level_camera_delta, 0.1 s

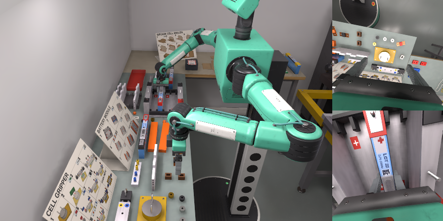R -26 962 1701, 0 100 1, -100 0 3, 32. L 54 703 724, 0 100 0, -3 0 -100, 110. Base. Camera 1056, 1 55 84, 100 -1 0

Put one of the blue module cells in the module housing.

R500500500500500500514 L501500499500500500500
